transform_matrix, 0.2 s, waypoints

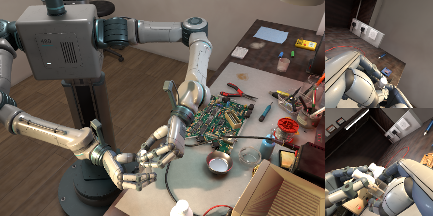R 611 310 105, 4 100 -5, 100 -4 -1, 27, tips 15 27 122, 24 69 123, 7 69 123, -9 31 78, -18 32 70. L 606 294 153, 26 -85 -46, -96 -26 -5, 13, tips 15 -32 122, 24 -57 122, 5 -63 123, -8 -29 64, -17 -31 56. Camera 1054 306 694, -76 6 -65, 7 100 0
right matrix: 0.010 0.999 0.038 0.611 0.052 -0.039 0.998 0.310 0.999 -0.008 -0.052 0.105; gripper: 0.027; thumb: 0.015 0.027 0.122; index: 0.024 0.069 0.123; middle: 0.007 0.069 0.123; ring: -0.009 0.031 0.078; little: -0.018 0.032 0.070
left matrix: 0.076 -0.964 0.256 0.606 -0.453 -0.262 -0.852 0.294 0.888 -0.051 -0.457 0.153; gripper: 0.013; thumb: 0.015 -0.032 0.122; index: 0.024 -0.057 0.122; middle: 0.005 -0.063 0.123; ring: -0.008 -0.029 0.064; little: -0.017 -0.031 0.056

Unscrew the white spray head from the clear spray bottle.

right matrix: 0.010 0.999 0.038 0.611 0.051 -0.039 0.998 0.310 0.999 -0.008 -0.052 0.105; thumb: 0.015 0.026 0.122; ring: -0.009 0.031 0.077
left matrix: 0.076 -0.964 0.256 0.605 -0.452 -0.262 -0.853 0.294 0.889 -0.051 -0.456 0.153; gripper: 0.000; thumb: 0.015 -0.050 0.116; index: 0.023 -0.054 0.121; middle: 0.005 -0.050 0.117; ring: -0.008 -0.028 0.063; little: -0.016 -0.031 0.057
